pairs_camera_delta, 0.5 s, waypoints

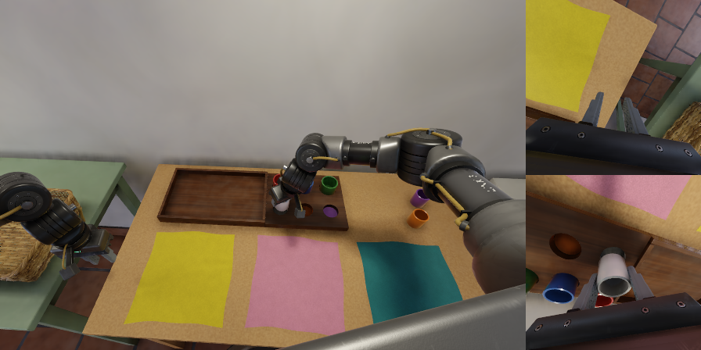R 65 85 823, -14 40 90, -88 36 -30, 49. L -438 230 661, 0 64 77, -99 9 -8, 35. Base. Head -12 50. Camera 1545, 0 -64 -77

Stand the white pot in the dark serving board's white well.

R: position x=-3 y=+7 z=+9 rotation rx=+0.1 ry=-0.1 rz=+0.1 grip=-10 | L: position x=+1 y=+0 z=+0
